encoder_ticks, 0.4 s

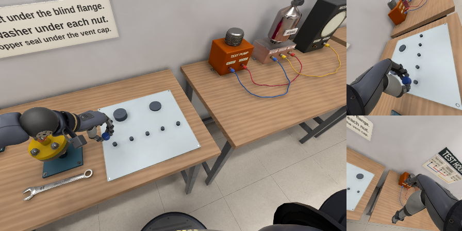R joints 132 60 -86 102 -86 97 -138, 479 -292 509, 0 0 -100, 100 0 0, 96, tips 15 -12 123, 21 106 124, 4 106 125, -13 107 122, -28 104 102. L joints 90 63 -112 122 60 -37 30, 463 182 99, 0 0 -100, -74 68 0, 18, tips 15 -30 124, 25 -63 126, 6 -62 125, -10 -42 56, -22 -42 51. Torso joints 749. Camera 124 -12 607, 60 -10 -79, -17 -99 0
3545,2727,1069,3205,1069,3155,483,96,15,-12,123,21,106,124,4,106,125,-13,107,122,-28,104,102,3077,2761,768,3435,2725,1624,2390,18,15,-30,124,25,-63,126,6,-62,125,-10,-42,56,-22,-42,51,749

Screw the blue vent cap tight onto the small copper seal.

3545,2727,1069,3205,1069,3155,483,96,15,-12,123,21,106,124,4,106,125,-13,107,122,-28,104,102,3093,2872,811,3489,2680,1532,2526,3,17,-47,119,22,-52,123,5,-55,122,-10,-42,56,-21,-41,51,749
